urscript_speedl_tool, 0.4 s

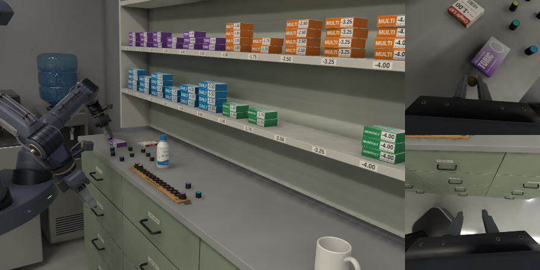R -318 452 1051, 37 87 33, 67 0 -74, 42. L -501 511 2100, 49 86 -14, -26 0 -96, 21. Camera 548, 1 23 97, 100 -4 0

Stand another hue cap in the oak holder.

speedl(in_tool([-0.001, 0.001, 0.000, 0.00, 0.00, 0.00]), a=5) # right
rq_move(159) # right
speedl(in_tool([0.149, 0.130, -0.008, -0.11, 0.01, 0.19]), a=5) # left
rq_move(234) # left
